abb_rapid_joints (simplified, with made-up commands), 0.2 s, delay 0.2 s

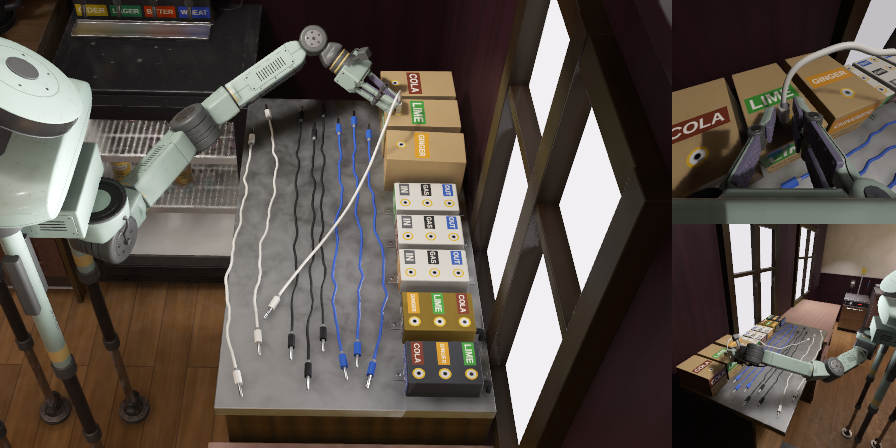R joints -68 90 57 43 66 72 54, 867 428 139, 81 -36 -46, -43 -90 -4, 21. Torso joints 608. Base. Camera 694 -1164 1433, 2 67 -74, 100 0 3
MoveAbsJ [-67.9,90.3,56.6,43.3,66.3,71.7,54.4], v10, fine, tool0;
g_MoveTo 21.1;
Set_torso [608.2];
Set_base [0.0,0.0,0.0];

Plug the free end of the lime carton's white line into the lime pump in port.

MoveAbsJ [-73.3,90.4,56.9,50.2,66.3,73.3,49.3], v150, fine, tool0;
g_MoveTo 24.3;
